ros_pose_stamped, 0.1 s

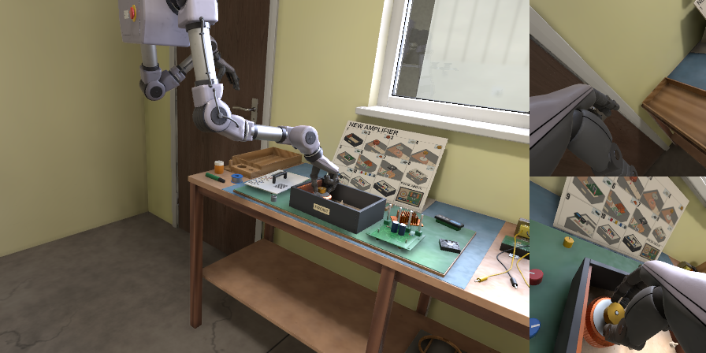R 461 -384 76, -1 0 -100, 98 -22 -1, 32, tips 15 23 124, 23 70 125, 5 70 125, -11 40 65, -27 38 58. L 440 320 353, 0 0 -100, -100 0 0, 96, tips 15 12 123, 26 -105 124, 5 -106 125, -16 -106 122, -40 -102 103. Base. Camera -432 -1283 536, 55 77 -32, 83 -56 7
right_pose: {position: {x: 0.4607, y: -0.3844, z: 0.0761}, orientation: {x: -0.781, y: -0.625, z: 0.004, w: 0.002}}
right_gripper: {position: 0.0318}
right_thumb: {thumb_x: 0.0147, thumb_y: 0.0232, thumb_z: 0.1243}
right_index: {index_x: 0.0225, index_y: 0.0698, index_z: 0.1253}
right_middle: {middle_x: 0.0050, middle_y: 0.0703, middle_z: 0.1253}
right_ring: {ring_x: -0.0114, ring_y: 0.0404, ring_z: 0.0645}
right_little: {little_x: -0.0272, little_y: 0.0381, little_z: 0.0580}
left_pose: {position: {x: 0.4399, y: 0.3199, z: 0.3533}, orientation: {x: 0.708, y: -0.707, z: -0.001, w: 0.001}}
left_gripper: {position: 0.0960}
left_thumb: {thumb_x: 0.0150, thumb_y: 0.0120, thumb_z: 0.1231}
left_index: {index_x: 0.0259, index_y: -0.1055, index_z: 0.1244}
left_middle: {middle_x: 0.0050, middle_y: -0.1062, middle_z: 0.1253}
left_ring: {ring_x: -0.0161, ring_y: -0.1063, ring_z: 0.1217}
left_little: {little_x: -0.0397, little_y: -0.1020, little_z: 0.1032}
base: {forward: 0.0000, left: 0.0000, turn_left: 0.000}

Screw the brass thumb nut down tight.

right_pose: {position: {x: 0.4610, y: -0.3850, z: 0.0762}, orientation: {x: -0.613, y: -0.790, z: 0.001, w: 0.003}}
right_gripper: {position: 0.0317}
right_thumb: {thumb_x: 0.0143, thumb_y: 0.0230, thumb_z: 0.1243}
right_index: {index_x: 0.0223, index_y: 0.0696, index_z: 0.1253}
right_middle: {middle_x: 0.0050, middle_y: 0.0700, middle_z: 0.1253}
right_ring: {ring_x: -0.0114, ring_y: 0.0404, ring_z: 0.0659}
right_little: {little_x: -0.0275, little_y: 0.0381, little_z: 0.0581}
left_pose: {position: {x: 0.4396, y: 0.3203, z: 0.3534}, orientation: {x: 0.708, y: -0.707, z: -0.001, w: 0.001}}
left_index: {index_x: 0.0259, index_y: -0.1054, index_z: 0.1244}
base: {forward: 0.0001, left: -0.0002, turn_left: 0.000}
